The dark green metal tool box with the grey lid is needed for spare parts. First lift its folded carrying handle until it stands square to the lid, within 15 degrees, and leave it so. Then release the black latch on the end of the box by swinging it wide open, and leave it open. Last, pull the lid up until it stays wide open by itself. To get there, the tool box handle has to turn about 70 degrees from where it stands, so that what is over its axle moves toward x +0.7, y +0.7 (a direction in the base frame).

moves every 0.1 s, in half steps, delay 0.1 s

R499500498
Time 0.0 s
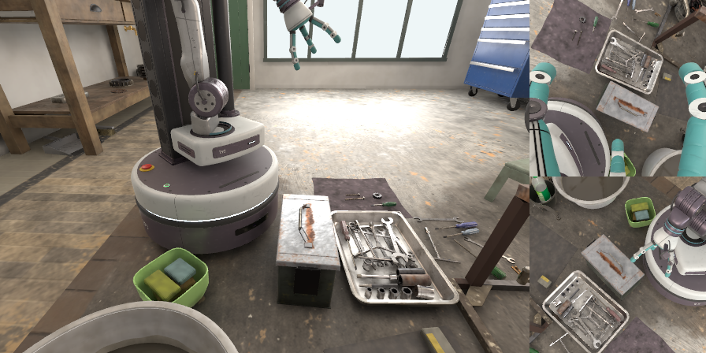C529 R535514452555583495492500400119t500431623i559534623m441534623e447472459

Rt500506503i497498501m503498501
Rt500531508i486492506m514492506
Rt500558506i469482509m531482509
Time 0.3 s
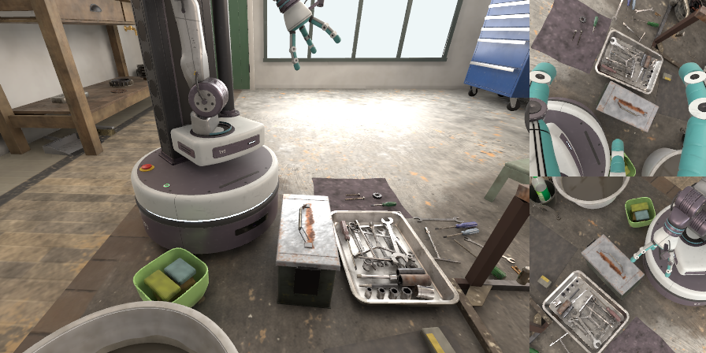C529 R535514452555583495492500400119t500434625i558534624m442534624e447472459

Rt500578491i460477506m540477506
Rt500568480i463479502m537478502
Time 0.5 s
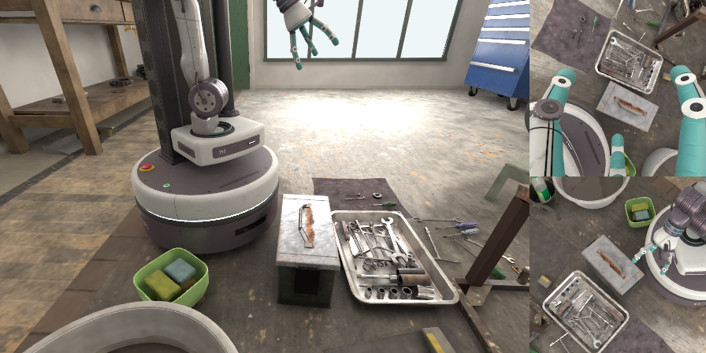C529 R535514452555583495492500400073t500470632i543525630m457525630e447472459

Rt500542481i476486499m524486499
Rt500517489i495497500m505497500
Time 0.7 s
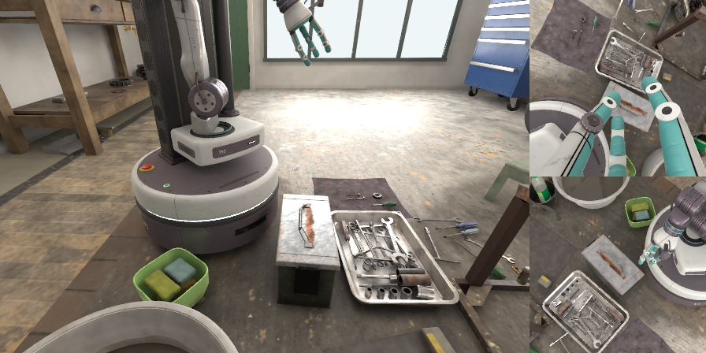C529 R535514452555583495492500400027t500515619i520512631m480512631e447472459

Rt500505496i497498499m502499499
Rt500496502i496497493m504497493
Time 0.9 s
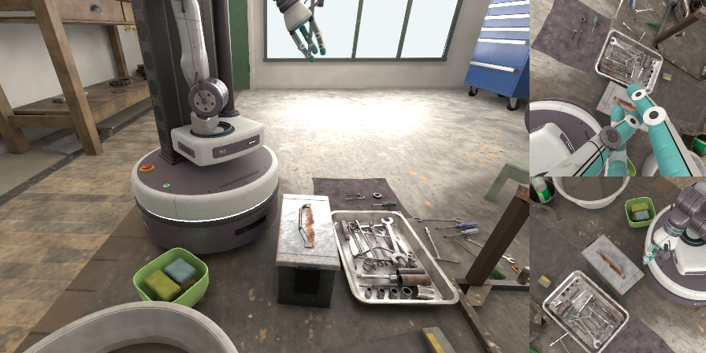C529 R535514452555583495492500400027t500524613i516509631m484509631e447472459

Rt500484509i492496478m509495478
Rt500480510i498499465m502499465
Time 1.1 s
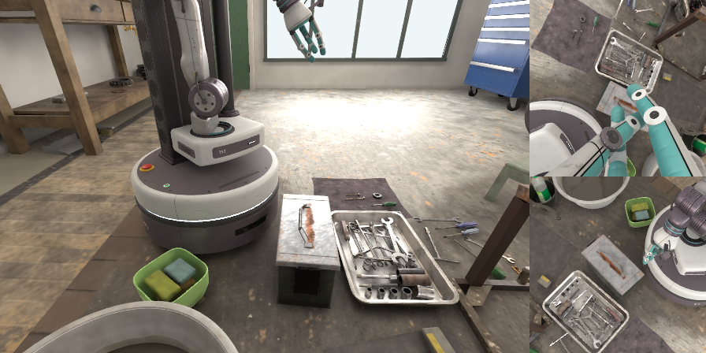C529 R535514452555583495492500400019t500523613i512507628m488507628e447472459

Rt500483508i504502469m497502469
Rt500487506i505503478m494503477
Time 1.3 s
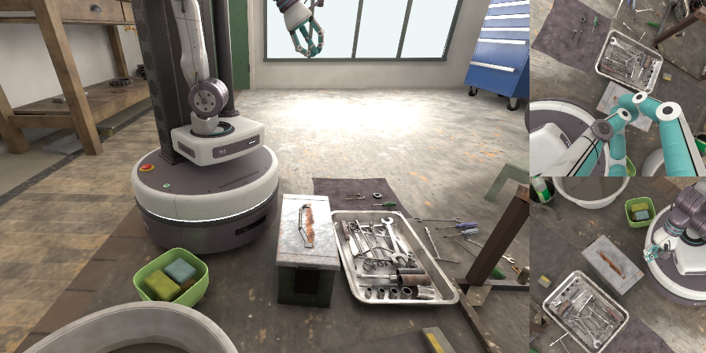C529 R535514452555583495492500400013t500517615i510506609m490506609e447472459

Ri501500489m499500489
Rt500493503i502501497m497501497
